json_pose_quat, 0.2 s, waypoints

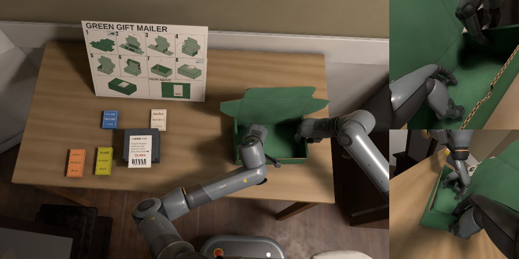R 520 -148 56, 0 2 -100, 27 96 2, 0, tips 16 36 123, 24 56 122, 6 45 63, -14 43 56. L 519 10 18, 1 -1 -100, -96 29 -1, 36, tips 15 -10 123, 27 -81 124, 6 -44 73, -13 -40 65. Base. Camera 124 204 1213, 35 2 -94, 3 -100 -2
{"right": {"position": [0.520, -0.148, 0.056], "rotation": [0.000, -0.138, -0.990, -0.013], "gripper": 0.000, "thumb": [0.016, 0.036, 0.123], "index": [0.024, 0.056, 0.122], "middle": [0.006, 0.045, 0.063], "ring": [-0.014, 0.043, 0.056]}, "left": {"position": [0.519, 0.010, 0.018], "rotation": [0.001, 0.597, -0.802, 0.007], "gripper": 0.036, "thumb": [0.015, -0.010, 0.123], "index": [0.027, -0.081, 0.124], "middle": [0.006, -0.044, 0.073], "ring": [-0.013, -0.040, 0.065]}, "base": [0.000, 0.000, 0.000]}

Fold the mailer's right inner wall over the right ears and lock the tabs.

{"right": {"position": [0.521, -0.147, 0.043], "rotation": [0.003, -0.137, -0.991, -0.010], "thumb": [0.018, 0.045, 0.120], "index": [0.024, 0.052, 0.120], "ring": [-0.014, 0.043, 0.057]}, "left": {"position": [0.519, 0.013, 0.003], "rotation": [-0.003, 0.598, -0.801, 0.009], "gripper": 0.035, "thumb": [0.017, -0.011, 0.124], "index": [0.026, -0.081, 0.125]}}
